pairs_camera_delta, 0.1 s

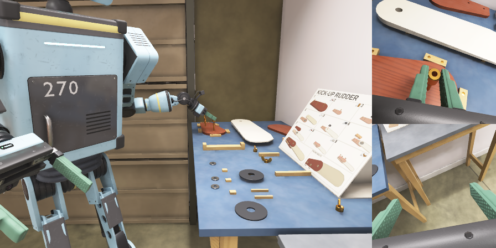R -189 115 332, 80 59 -8, -26 22 -94, 110. L 156 -34 1294, 82 51 24, 15 21 -97, 19. Base. Camera 348, -2 -97 -23

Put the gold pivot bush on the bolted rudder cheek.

L: position x=+0 y=+4 z=+1 grip=-18
